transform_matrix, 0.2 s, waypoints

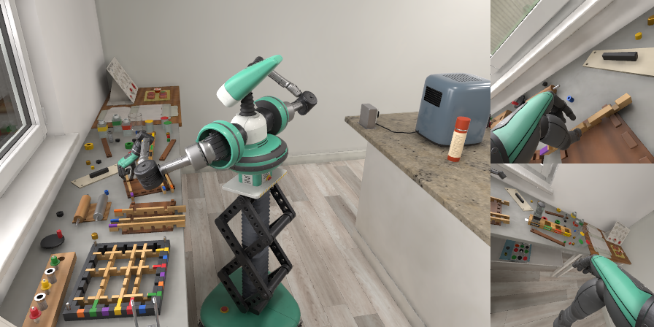R 319 -398 332, 1 1 -100, 99 17 1, 96, tips 15 -12 123, 21 106 124, 4 106 125, -13 107 122, -28 104 102. L 538 264 66, 0 1 -100, -58 -82 -1, 8, tips 15 -30 124, 15 -63 125, 6 -44 74, -10 -40 66, -22 -39 59. Base. Camera -834 1364 962, 48 -76 -44, -85 -53 -1
right matrix: -0.172 0.985 0.008 0.319 0.985 0.172 0.006 -0.398 0.005 0.009 -1.000 0.332; gripper: 0.096; thumb: 0.015 -0.012 0.123; index: 0.021 0.106 0.124; middle: 0.004 0.106 0.125; ring: -0.013 0.107 0.122; little: -0.028 0.104 0.102
left matrix: 0.816 -0.578 0.003 0.538 -0.578 -0.816 0.009 0.264 -0.003 -0.010 -1.000 0.066; gripper: 0.008; thumb: 0.015 -0.030 0.124; index: 0.015 -0.063 0.125; middle: 0.006 -0.044 0.074; ring: -0.010 -0.040 0.066; little: -0.022 -0.039 0.059
base: 0.000 0.000 0.000

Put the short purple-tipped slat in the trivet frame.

right matrix: -0.172 0.985 0.009 0.319 0.985 0.172 0.006 -0.398 0.005 0.010 -1.000 0.332
left matrix: 0.816 -0.578 0.003 0.536 -0.578 -0.816 0.010 0.264 -0.003 -0.010 -1.000 0.056; thumb: 0.015 -0.031 0.124; index: 0.015 -0.064 0.125; ring: -0.010 -0.039 0.066; little: -0.021 -0.039 0.059
